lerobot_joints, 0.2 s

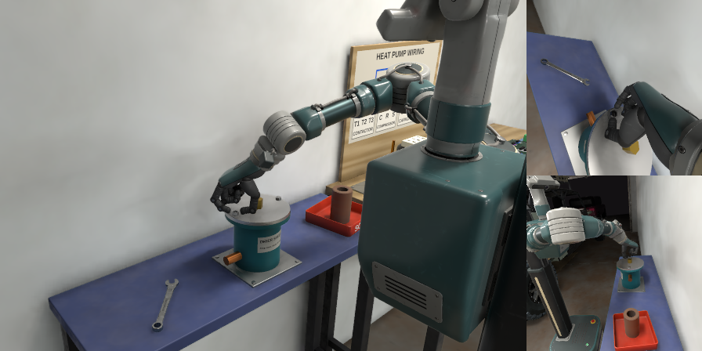R joints 107 39 -111 116 69 -50 52, 511 -5 931, -1 -1 -100, 82 57 -2, 10, tips 17 29 106, 17 65 108, 7 44 68, -10 41 59, -22 41 53. Torso joints 633. Camera -198 606 1407, 66 -65 -38, -69 -72 2
{"j1.pos": 106.9, "j2.pos": 38.8, "j3.pos": -110.8, "j4.pos": 115.8, "j5.pos": 68.8, "j6.pos": -49.9, "j7.pos": 52.5, "grip.pos": 11, "thumb_x.pos": 17.3, "thumb_y.pos": 28.9, "thumb_z.pos": 105.8, "index_x.pos": 17.5, "index_y.pos": 65.1, "index_z.pos": 107.7, "middle_x.pos": 6.7, "middle_y.pos": 43.5, "middle_z.pos": 68.0, "ring_x.pos": -9.9, "ring_y.pos": 41.4, "ring_z.pos": 59.5, "little_x.pos": -22.2, "little_y.pos": 40.5, "little_z.pos": 52.9, "t1.pos": 632.6}

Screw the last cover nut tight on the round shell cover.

{"j1.pos": 105.2, "j2.pos": 41.0, "j3.pos": -109.7, "j4.pos": 110.4, "j5.pos": 87.0, "j6.pos": -41.8, "j7.pos": 18.3, "grip.pos": 11, "thumb_x.pos": 17.3, "thumb_y.pos": 28.4, "thumb_z.pos": 105.9, "index_x.pos": 17.8, "index_y.pos": 65.3, "index_z.pos": 107.5, "middle_x.pos": 6.7, "middle_y.pos": 43.6, "middle_z.pos": 73.5, "ring_x.pos": -9.9, "ring_y.pos": 40.5, "ring_z.pos": 64.6, "little_x.pos": -21.1, "little_y.pos": 39.1, "little_z.pos": 56.1, "t1.pos": 632.2}
